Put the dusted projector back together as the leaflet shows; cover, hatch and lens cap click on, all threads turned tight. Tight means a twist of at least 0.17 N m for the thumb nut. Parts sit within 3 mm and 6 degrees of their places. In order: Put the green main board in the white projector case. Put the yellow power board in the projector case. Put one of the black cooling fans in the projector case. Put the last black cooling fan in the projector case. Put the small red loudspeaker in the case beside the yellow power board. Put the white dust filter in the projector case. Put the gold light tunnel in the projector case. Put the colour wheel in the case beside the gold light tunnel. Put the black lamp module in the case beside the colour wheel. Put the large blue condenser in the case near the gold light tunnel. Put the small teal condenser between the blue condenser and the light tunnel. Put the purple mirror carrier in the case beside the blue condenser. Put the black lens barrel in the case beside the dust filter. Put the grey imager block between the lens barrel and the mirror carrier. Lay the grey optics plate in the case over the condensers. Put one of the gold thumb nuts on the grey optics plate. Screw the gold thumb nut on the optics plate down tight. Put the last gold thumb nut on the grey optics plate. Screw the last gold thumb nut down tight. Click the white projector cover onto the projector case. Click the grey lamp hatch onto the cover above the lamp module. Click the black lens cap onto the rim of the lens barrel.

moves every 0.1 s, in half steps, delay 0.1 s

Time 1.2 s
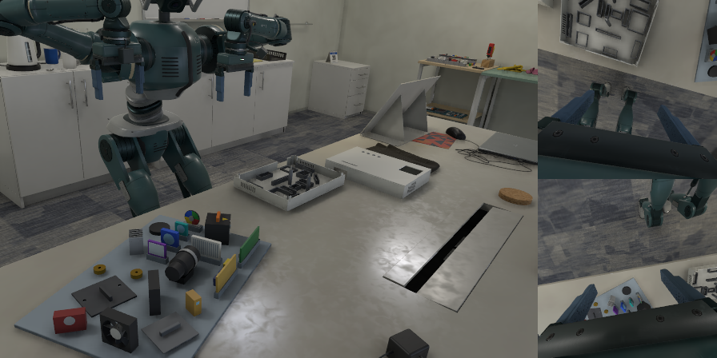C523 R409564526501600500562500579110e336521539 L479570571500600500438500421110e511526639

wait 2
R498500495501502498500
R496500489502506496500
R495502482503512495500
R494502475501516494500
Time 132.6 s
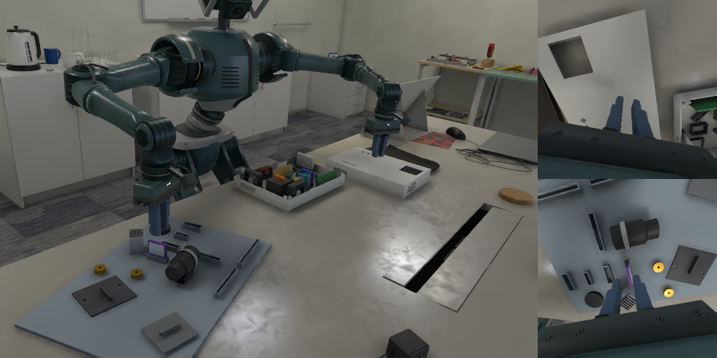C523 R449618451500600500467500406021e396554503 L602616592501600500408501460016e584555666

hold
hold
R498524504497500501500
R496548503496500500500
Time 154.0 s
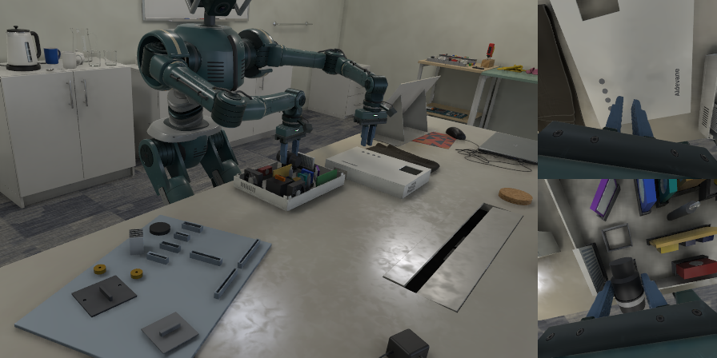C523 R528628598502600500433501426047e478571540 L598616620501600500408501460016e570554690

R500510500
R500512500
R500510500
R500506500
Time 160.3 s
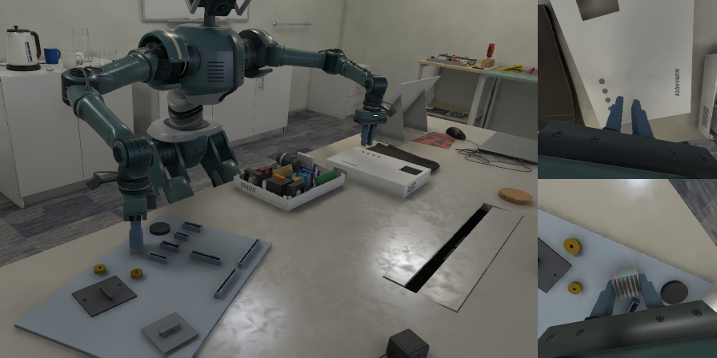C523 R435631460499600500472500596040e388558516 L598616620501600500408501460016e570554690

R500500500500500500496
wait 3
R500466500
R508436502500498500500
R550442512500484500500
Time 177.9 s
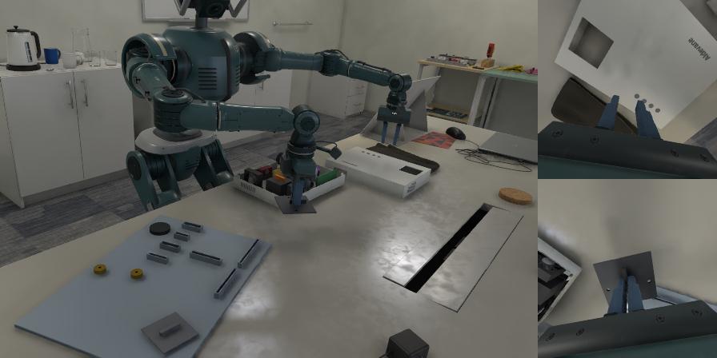C523 R528616496500600500525500403005e451560486 L618613619500600500405500531030e563553671

R541488621500468500500
R534488624500470500500
R529490626500470500500
R520494627502468501500
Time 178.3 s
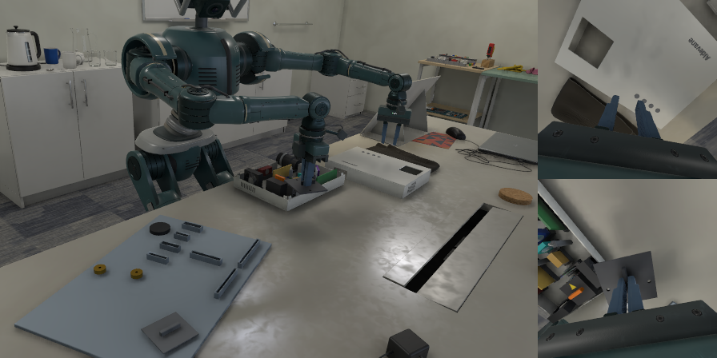C523 R536614522500600499546499411005e464560494 L618613619500600500405500531030e563553671

R511498627503468499500
R503502630501468498500
R500506626500470500500
R496506608500472500500
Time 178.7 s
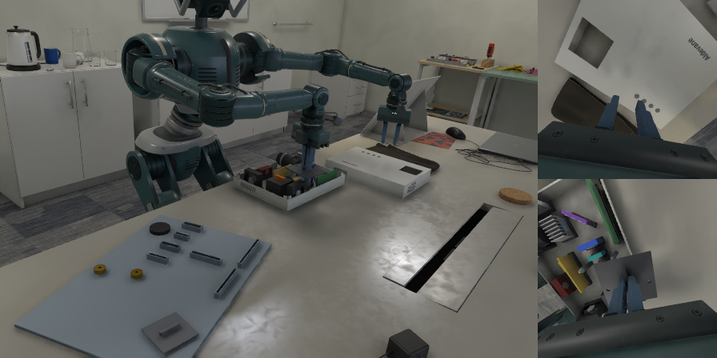C523 R538614549501600500565500424005e474560503 L618613619500600500405500531030e563553671

R494506583500478500500
R494504546
R497502516502496501500
R499500502
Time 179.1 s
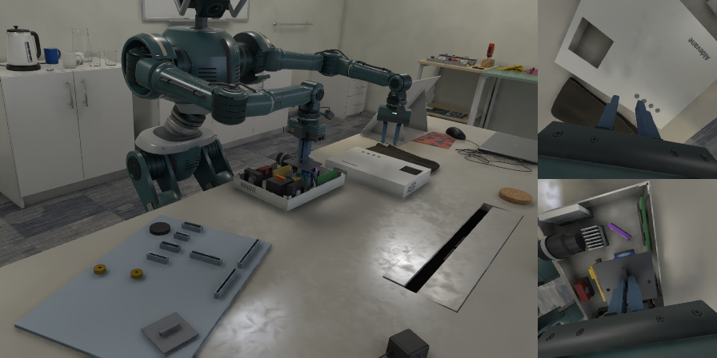C523 R537615563500600499574499433005e481561512 L618613619500600500405500531030e563553671

hold
R500502500
R501516498498500499500
R499528497497500496500
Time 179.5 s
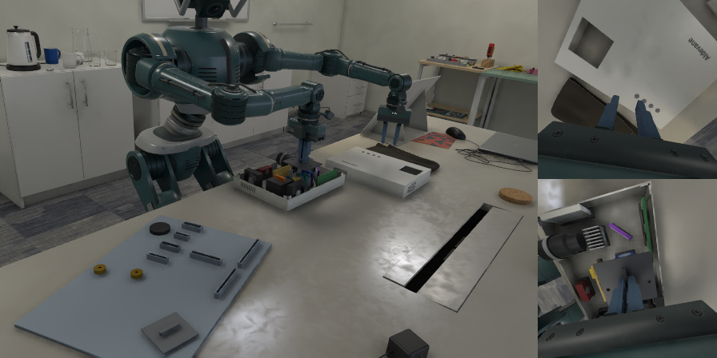C523 R537615563500600500575500434005e481561512 L618613619500600500405500531030e563553671

R499522497
hold
R500500500
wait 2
R500502500
R500504500
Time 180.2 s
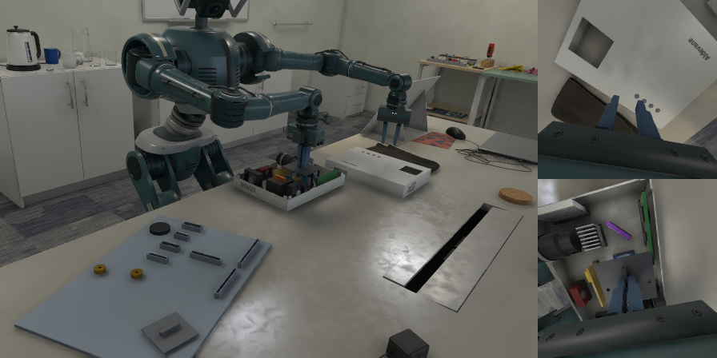C523 R536619563502600499575498434005e480563512 L618613619500600500405500531030e563553671

R500508500501500503500
R500510500
R500512500500500500500
R500512500
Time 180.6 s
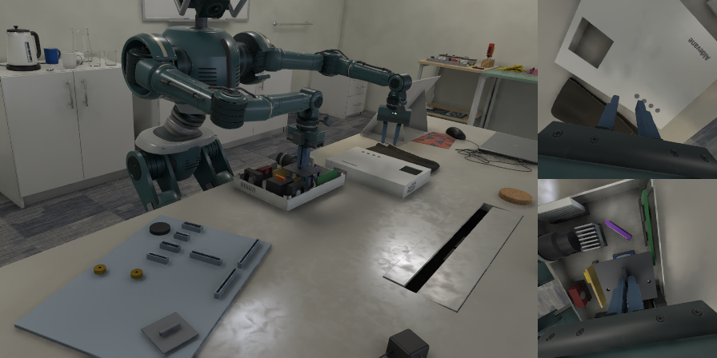C523 R536620563500600499575499434005e481563512 L618613619500600500405500531030e563553671

R500512500
hold
hold
R500502500500500500510
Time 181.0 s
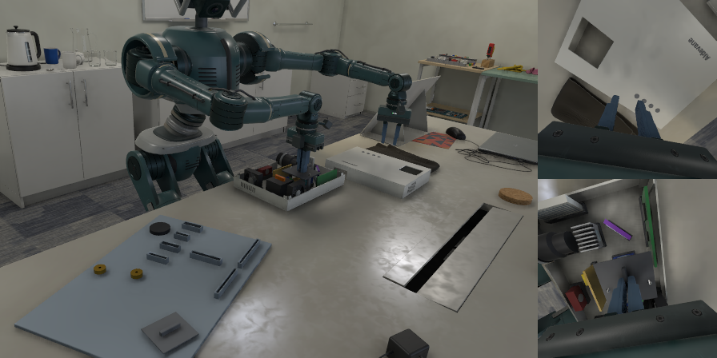C523 R536622563501600499575499434005e480564512 L618613619500600500405500531030e563553671

R500502500500500500509
hold
hold
R499498502
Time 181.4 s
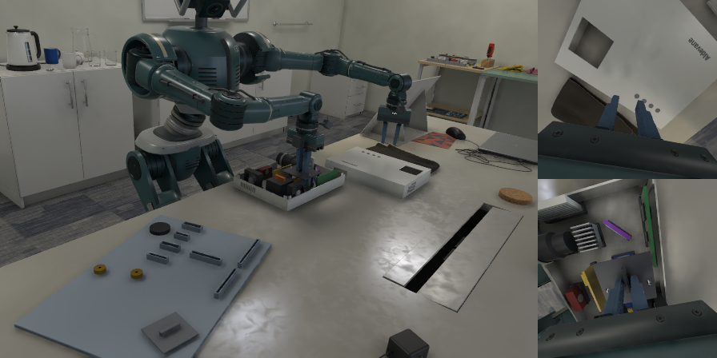C523 R537622563501600499575499433014e480564512 L618613619500600500405500531030e563553671

R499470502
R501440494500502500500
R499450451500512500500
R498484400500522500524
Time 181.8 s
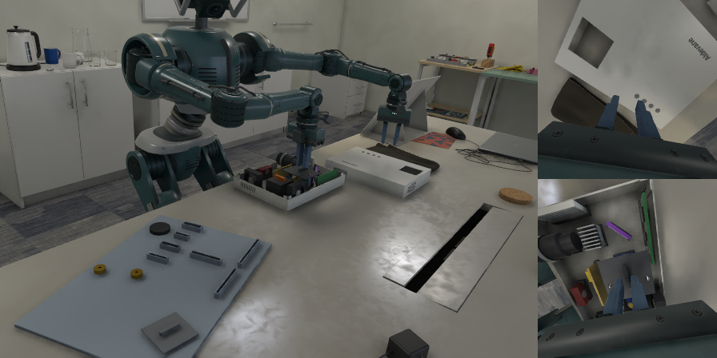C523 R536616563501600499574499433014e481562512 L618613619500600500405500531030e563553671

R492508370500528500500
R485510367500528500500
R475510369500528500500
R469508368500528500500
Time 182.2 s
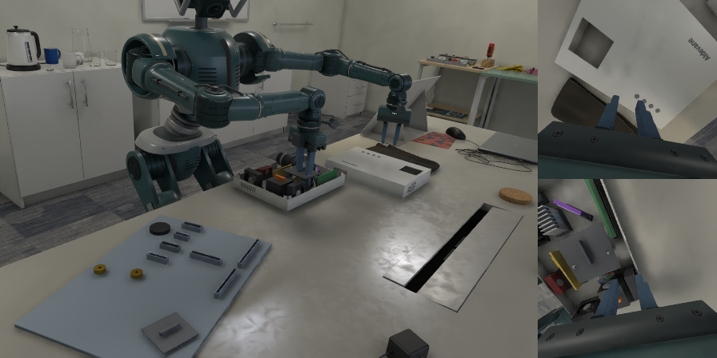C523 R535615539501600499562499421034e470560499 L618613619500600500405500531030e563553671

R463508372500528500500
R457508376499528502500
R449510379499528502500
R442510382500528500496
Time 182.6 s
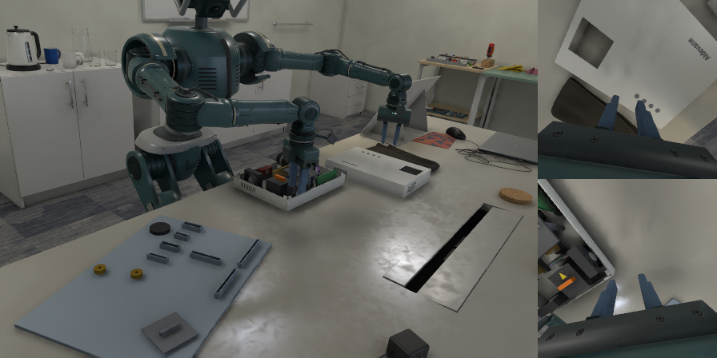C523 R528617512501600500544499410038e456560488 L618613619500600500405500531030e563553671

R434508385500530500500
R427508391500530500496
R421508395499528502500
R417508399499528502496
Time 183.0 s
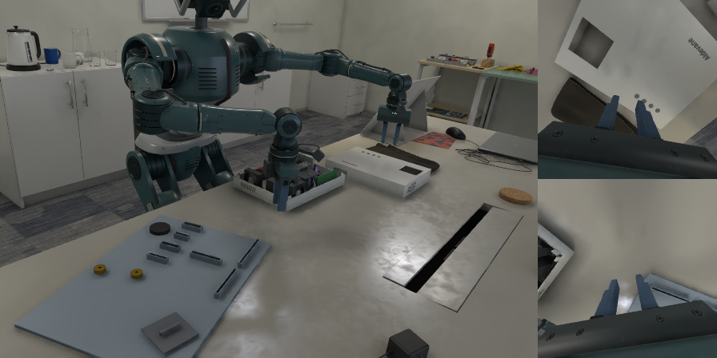C523 R514619488501600500524500403030e439561481 L618613619500600500405500531030e563553671

R409508402500528500500
R404508408500528500496
R399508415500528500500
R395508422500528500496
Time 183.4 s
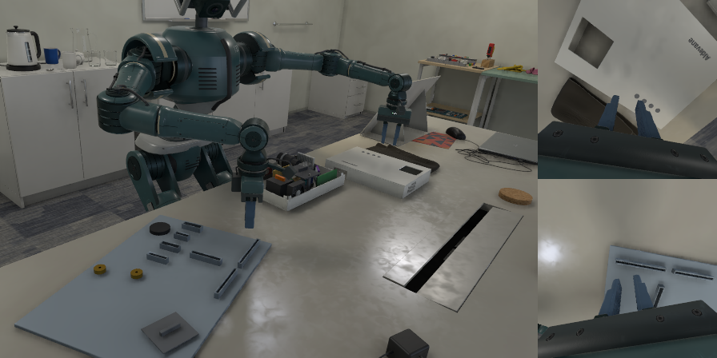C523 R496621467500600500504500400022e421560478 L618613619500600500405500531030e563553671

R388508428499530502500
R387508434497530501496
R384508441500528500500
R379508448500528500500
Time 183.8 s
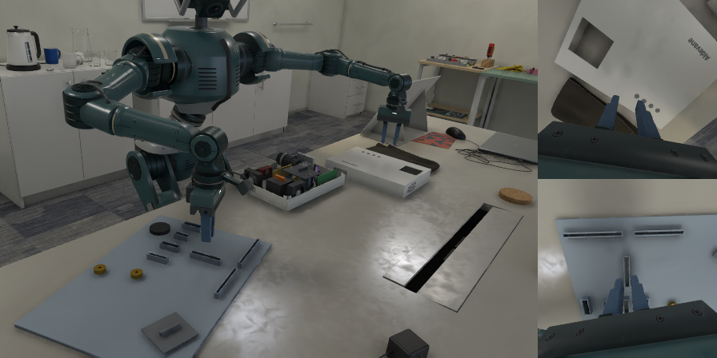C523 R473622452500600500483500401014e403559479 L618613619500600500405500531030e563553671

R375508455500528500500
R372508462499528502500
R372508471500528500500
R373508478500530500524
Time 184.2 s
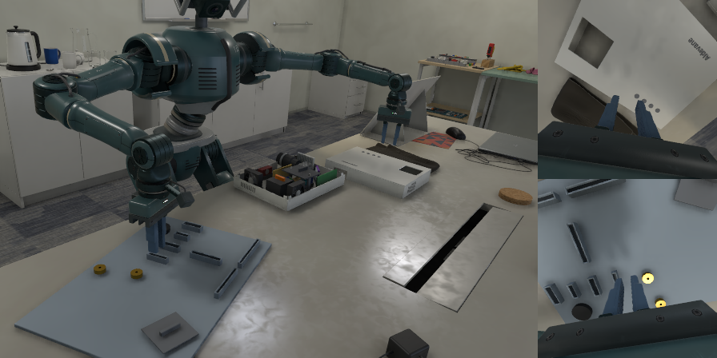C523 R447624442500600500463500407014e386556484 L618613619500600500405500531030e563553671

R386506484500526500500
R410504489500520500500
R450504494
R481502498499504502500
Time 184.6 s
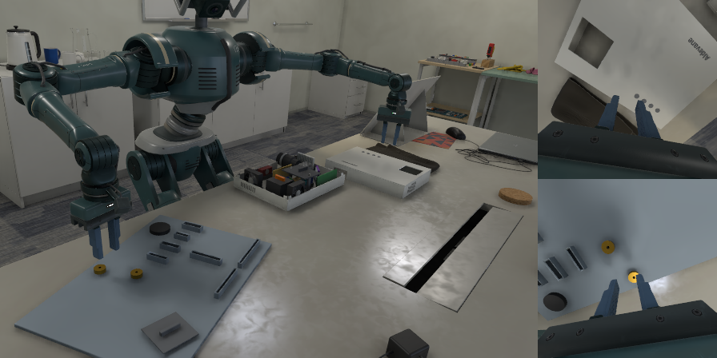C523 R424625438501600500447500415035e373552491 L618613619500600500405500531030e563553671

hold
hold
R502522501
R502542501
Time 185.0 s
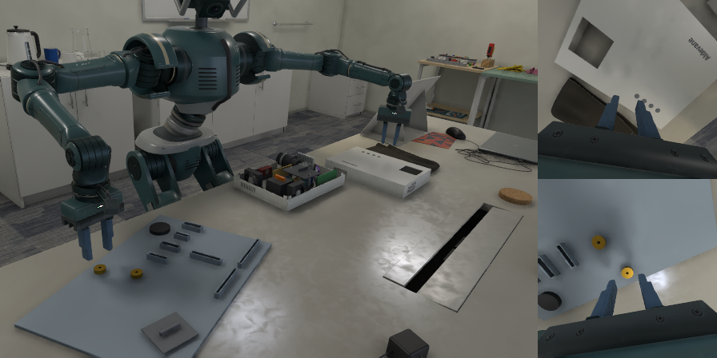C523 R421626437500600500445500416038e372551492 L618613619500600500405500531030e563553671

R500554500
R500548500498500499500
R500532500
hold
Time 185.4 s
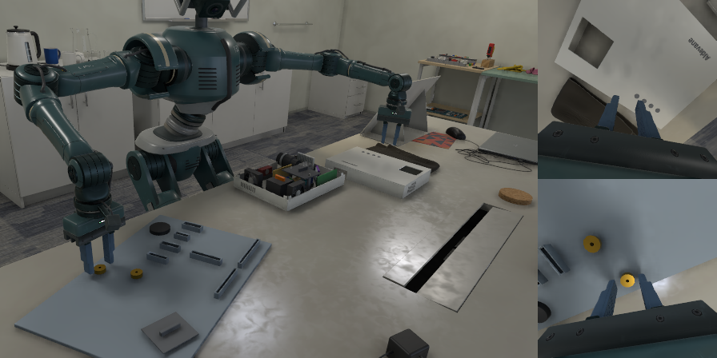C523 R421635438500600499445499416038e374553491 L618613619500600500405500531030e563553671

hold
R500498500500500500496
hold
R500500500500500500496
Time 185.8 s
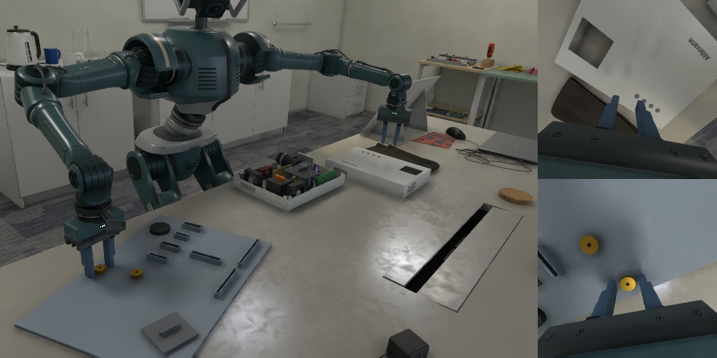C523 R421637438500600499445499416034e375554490 L618613619500600500405500531030e563553671

hold
R500500500500500500496
hold
R500500500500500500496
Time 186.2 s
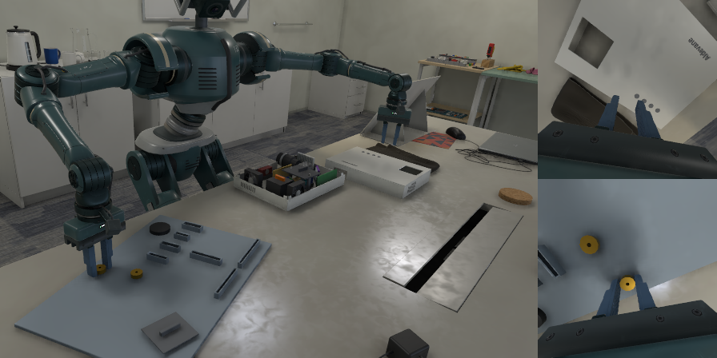C523 R421637438500600499445499416026e374554490 L618613619500600500405500531030e563553671

hold
R500500500500500500496
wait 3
R500466500
R511436501500494500500
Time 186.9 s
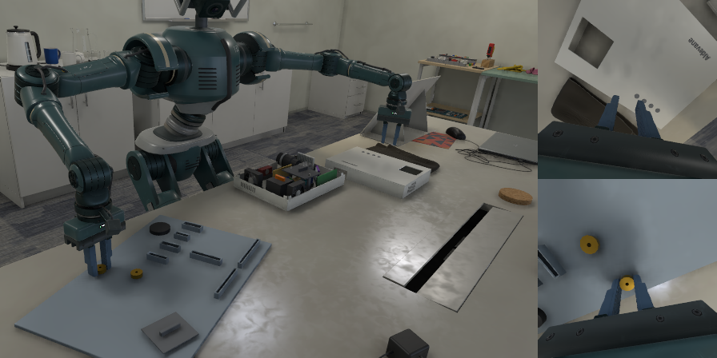C523 R421637438500600499445499416023e374554490 L618613619500600500405500531030e563553671

R554444508500472500500
R601476516500448500500
R629494525500434500500e562518463
R630494528500432500500e572514463 Le501492503
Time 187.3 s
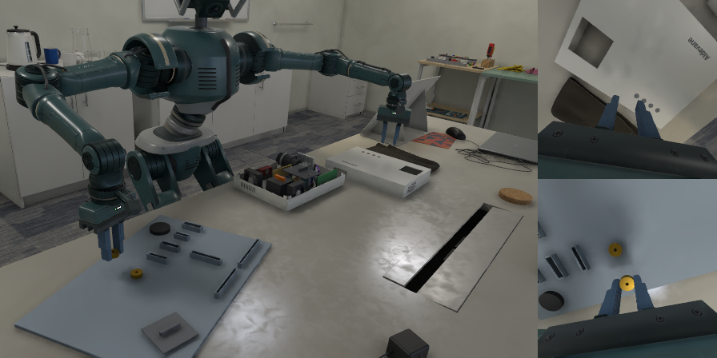C523 R432627439500600499462499407023e377554489 L618613619500600500405500531030e563553671

R629488536501430498500e576510465
R625488545501432498500e573514472
R623488553501432498500e575512476
R618488560500432500500
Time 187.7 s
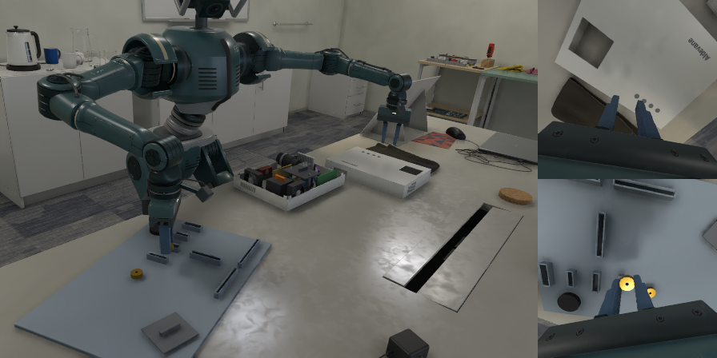C523 R459625447501600500511499401023e392557482 L618613619500600500405500531030e563552671

R613486564500432500500
R610486571500432500500
R607486579500432500500
R601488585501432498500
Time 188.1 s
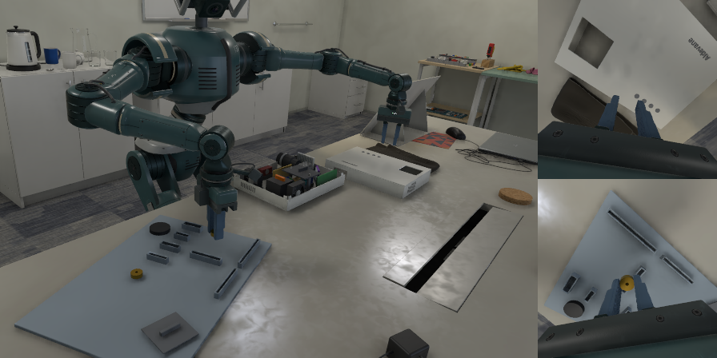C523 R483622461501600500557500418023e409559478 L618613619500600500405500531030e563552671

R594488591501432498500
R592486596501430498500
R583486601500432500500e588494510
R576486606500432500500
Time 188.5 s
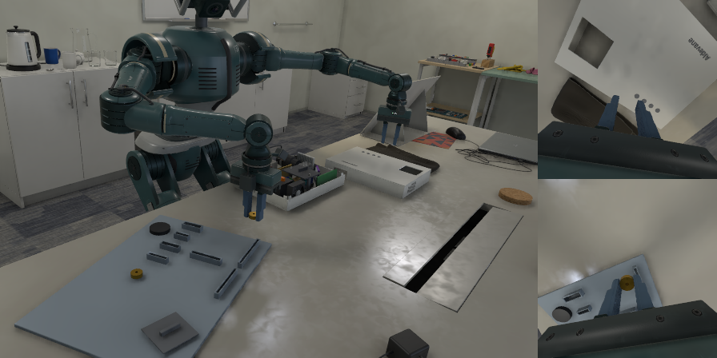C523 R503620479501600500590499456023e427560479 L618613619500600500405500531030e563552671

R569486612500432500500
R564486614501430498500
R558486618501430498500
R550486620501430498500
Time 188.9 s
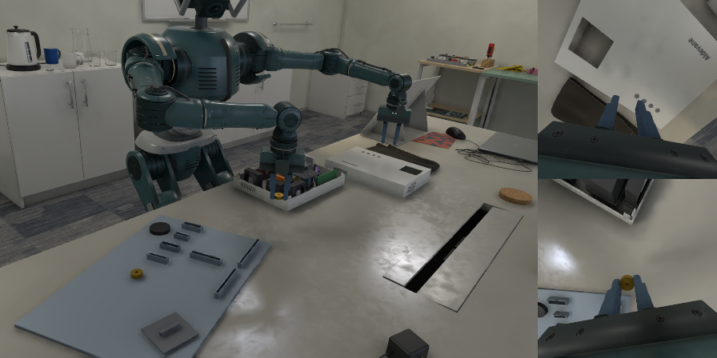C523 R518617503500600500600500505023e445559483 L618613619500600500405500531030e563552671

R543488624500432500500
R536490625500432500500
R526494627500432500500
R516498620501438498500
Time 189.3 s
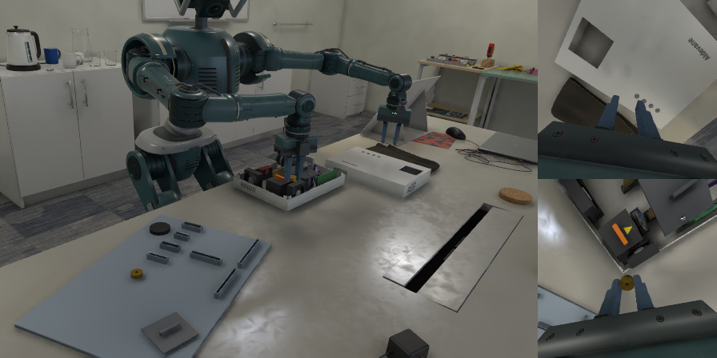C523 R527614529500600500585500552023e461558492 L618613619500600500405500531030e563552671

R508500577501460498500
R502500528
hold
R501500498
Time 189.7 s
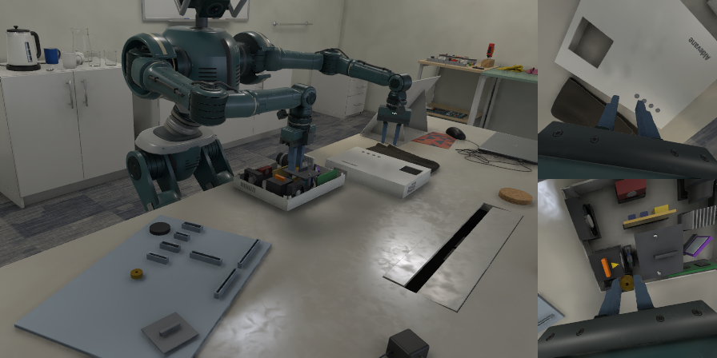C523 R529614546500600500565500576023e470558498 L618613619500600500405500531030e563552671

R501500507500496500500
R500502553500470500500
R498502598500446500500
R497502609500442500500
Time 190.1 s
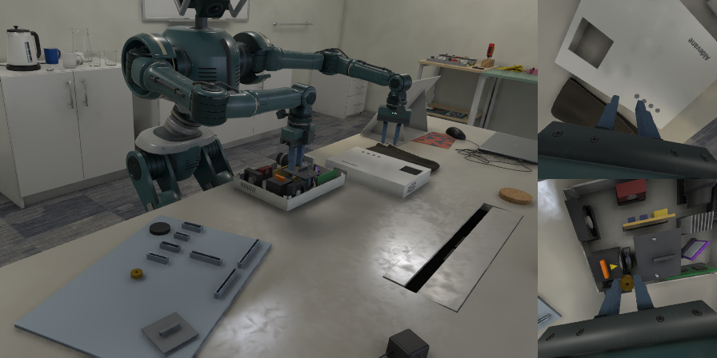C523 R529614549500600501559499580023e471559500 L618613618500600500405500531030e563552671

R498500585500454500500
R498500547500474500500
R499500517500490500500
hold
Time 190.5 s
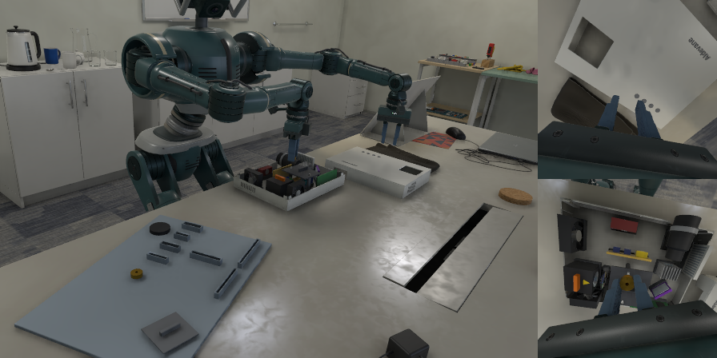C523 R528614567500600500530500595023e480559510 L618613619500600500405500531030e563552671

hold
hold
R503516499498500499504
R503528499
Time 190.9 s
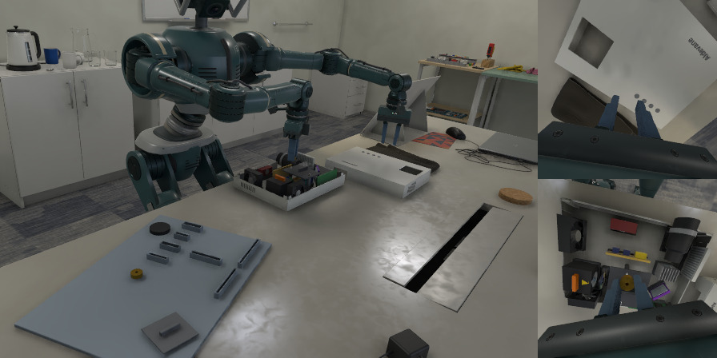C523 R528615568500600500529500596023e480559510 L618613619500600500405500531030e563552671

R502526501
R500514500
hold
hold
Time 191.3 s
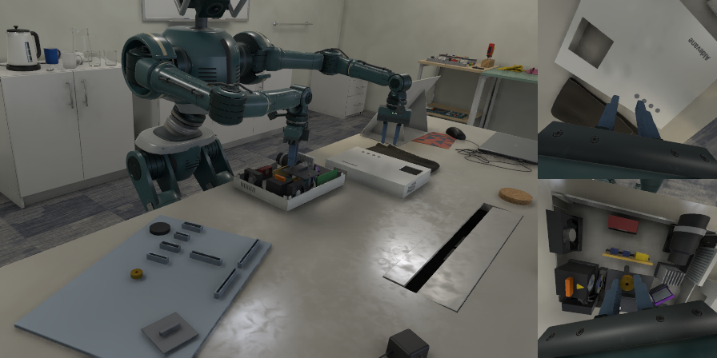C523 R529619568500600499529501596022e480561510 L618613619500600500405500531030e563552671

hold
R501502498
R501506498
R500508500
R500508500
R500508500
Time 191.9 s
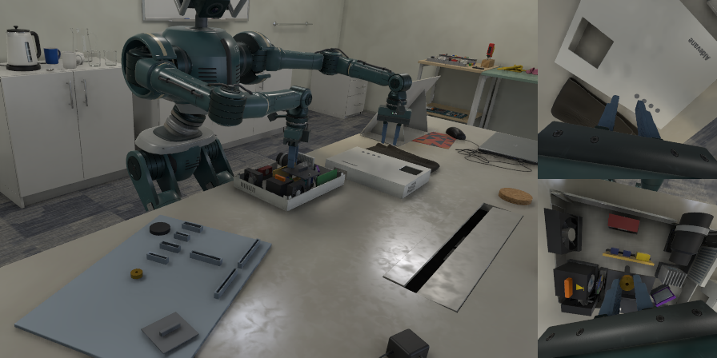C523 R529620567500600499529501596022e480561510 L618613619500600500405500531030e563552671

R500506500
hold
hold
R500504500500546500492
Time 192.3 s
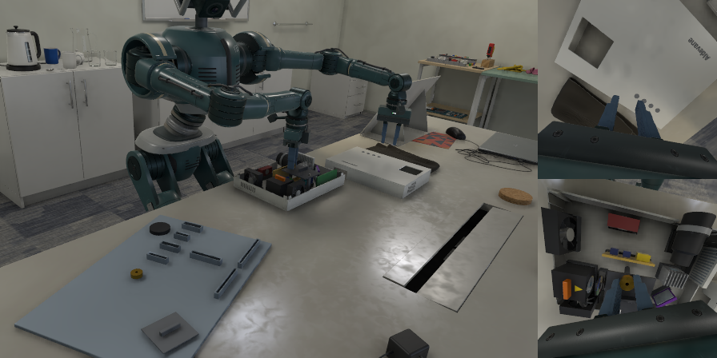C523 R529621567500600499529501596022e480562510 L618613619500600500405500531030e563552671

R500504500500592500500
R500504500501614498500
R500502500499618497500
R500502500500618500500
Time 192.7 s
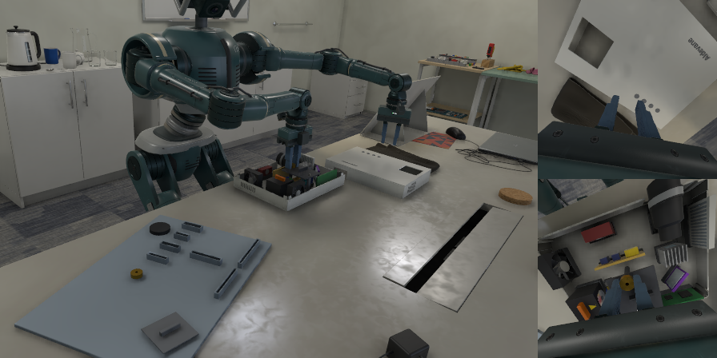C523 R529621567501600499579500561022e479563510 L618613619500600500405500531030e563552671

R499502502500616500500
R499502502500616500500
R499502502500618500500e495524502
R499502502501618498500
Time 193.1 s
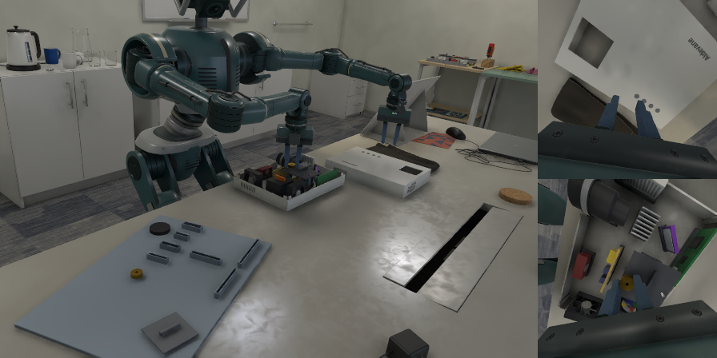C523 R528621567501600499599499483022e479566510 L618613619500600500405500531030e563552671

R501502503501616498500
R501502503500618500500
R501502503500618500500
R502502501501616498500
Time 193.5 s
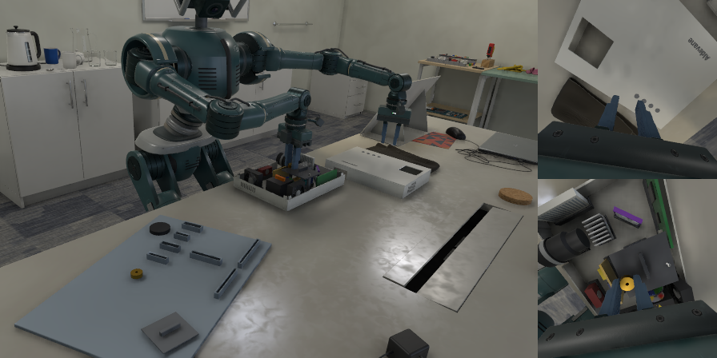C523 R528621567500600499554499416022e478570511 L618613619500600500405500531030e563552671

R502502501501616498500e496528509
R502502501500618500500
R502500501500618500500
R502498501501618498500e500510504
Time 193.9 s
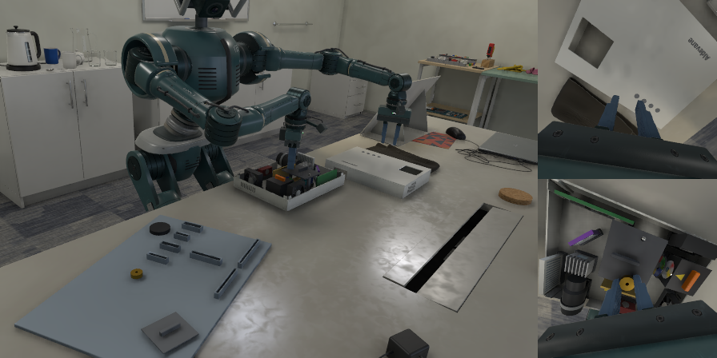C523 R528621568500600499474499404022e477575513 L618613619500600500405500531030e563552671

R502496501500616500500e502500501
R503496499500614500500
R503496499498608499500e502496501
R503496499498570499500
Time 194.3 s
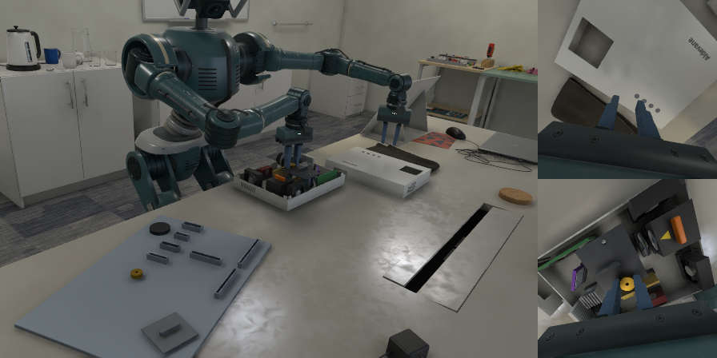C523 R528621568500600499411500454022e477577513 L618613619500600500405500531030e563552671

R503496499500528500500e502488496
hold
hold
R503498499498500499510
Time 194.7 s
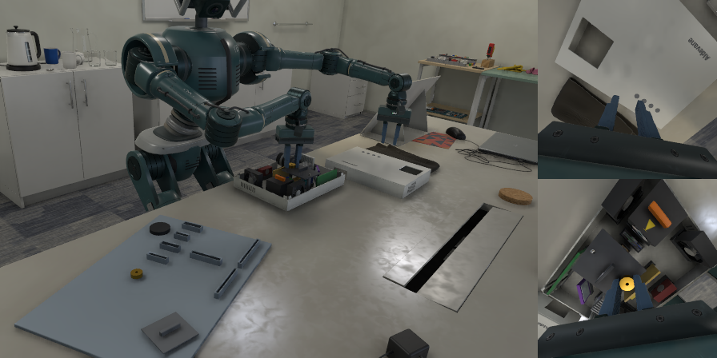C523 R528621568500600499403500474022e477575513 L618613619500600500405500531030e563552671

R503498499498492499500
R500500500500452500500
R498502499500410500500
R498502499500390500500
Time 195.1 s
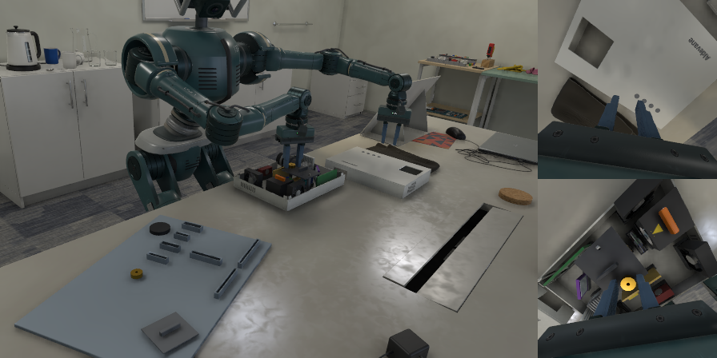C523 R529621568500600499411500454032e478574513 L618613619500600500405500531030e563552671

R500500500500386500500
R500500500500384500500
R501500498500384500500
R500500500499386502500
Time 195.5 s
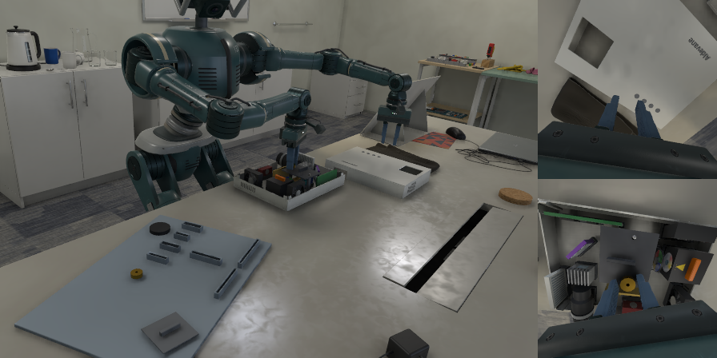C523 R529621568501600499474499404032e478570511 L618613619500600500405500531030e563552671

R500500500499384502500
R499500502500384500500
R500500500500384500500
R500500500500384500500
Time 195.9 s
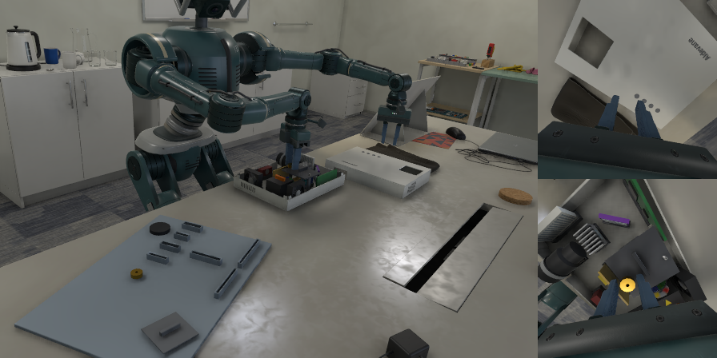C523 R529621568501600498554498416032e479566511 L618613619500600500405500531030e563552671

R500500500500386500500
R500500500500384500500
R500500500499384502500
R500498500499384502500
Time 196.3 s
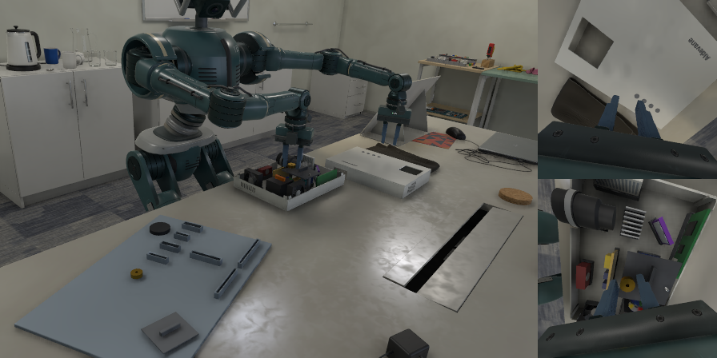C523 R529621567501600499598498483032e479562510 L618613619500600500405500531030e563552671

R500500500500386500500
R500500500500384500500
R500500500500384500500
R500500500499384502500
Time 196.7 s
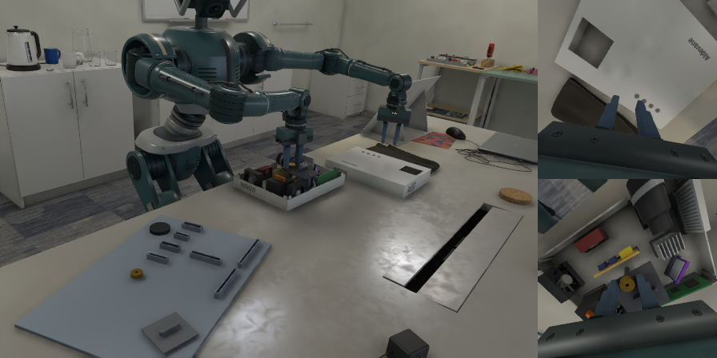C523 R529621567501600499579500561032e480560510 L618613619500600500405500531030e563552671

R500500500499386502500
R500500500500384500500
R500500500500392500500
R500500500500430500500
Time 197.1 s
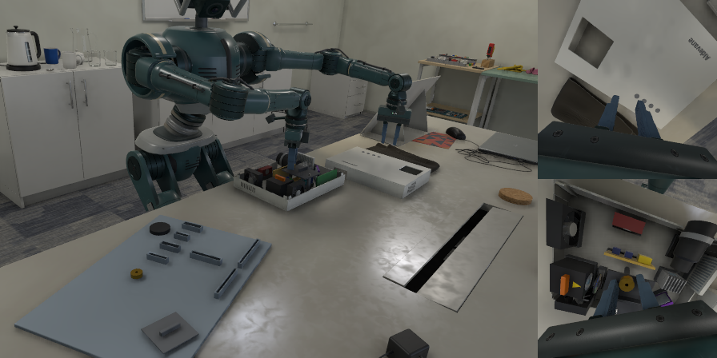C523 R529621567501600499509501600032e480557510 L618613619500600500405500531030e563552671

R500500500500472500500
hold
R500500500500500500492
hold
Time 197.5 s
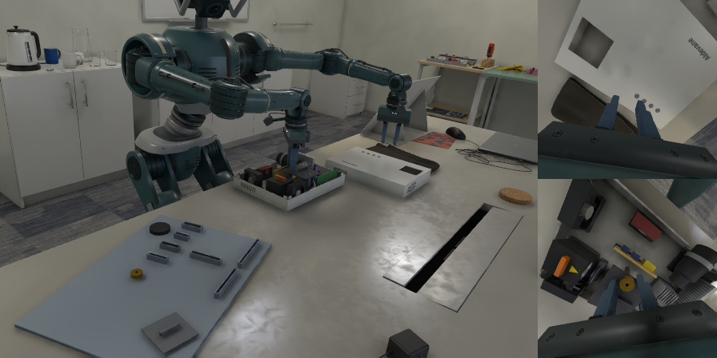C523 R529621567501600499488501599032e480557510 L618613619500600500405500531030e563552671

hold
R500500500500500500492
hold
hold
